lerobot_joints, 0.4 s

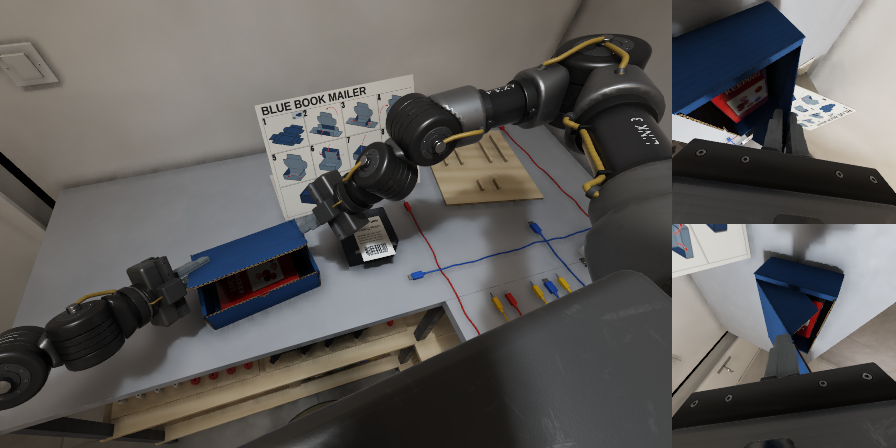R joints 88 43 -102 129 -42 -23 50, 471 -108 190, 32 55 -77, -82 -24 -52, 0. L joints 54 51 -91 123 0 -29 3, 494 104 137, 57 -69 -45, 63 2 77, 6. Torso joints 782. Base. Camera 118 -27 670, 56 -23 -80, -37 -93 0
{"right_j1.pos": 88.3, "right_j2.pos": 43.4, "right_j3.pos": -101.9, "right_j4.pos": 129.0, "right_j5.pos": -41.6, "right_j6.pos": -23.1, "right_j7.pos": 49.8, "right_grip.pos": 0, "left_j1.pos": 53.6, "left_j2.pos": 50.6, "left_j3.pos": -91.5, "left_j4.pos": 123.0, "left_j5.pos": 0.0, "left_j6.pos": -28.7, "left_j7.pos": 2.6, "left_grip.pos": 6, "t1.pos": 781.9, "forward.pos": 0.0, "left.pos": 0.0, "turn_left.pos": 0.0}

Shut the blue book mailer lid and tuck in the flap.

{"right_j1.pos": 104.2, "right_j2.pos": 14.5, "right_j3.pos": -103.6, "right_j4.pos": 117.7, "right_j5.pos": -63.4, "right_j6.pos": -3.3, "right_j7.pos": 78.4, "right_grip.pos": 0, "left_j1.pos": 53.6, "left_j2.pos": 50.5, "left_j3.pos": -91.6, "left_j4.pos": 122.5, "left_j5.pos": -0.5, "left_j6.pos": -28.3, "left_j7.pos": 3.5, "left_grip.pos": 0, "t1.pos": 782.2, "forward.pos": 0.0, "left.pos": 0.0, "turn_left.pos": 0.0}
